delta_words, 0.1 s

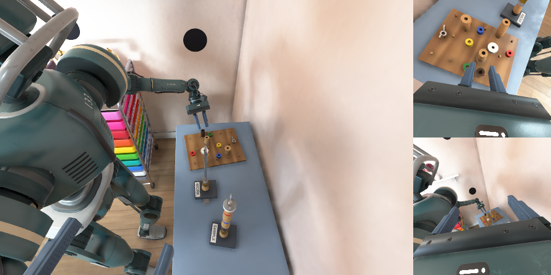R -103 268 63, 24 7 97, 97 0 -24, 110. L -17 821 749, 26 72 -64, -92 -1 -39, 31. Camera 1626, 0 77 63, 100 0 0

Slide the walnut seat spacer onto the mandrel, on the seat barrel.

R right 0 tipaway 0 L left 1 down 2 near 1 tipaway 0
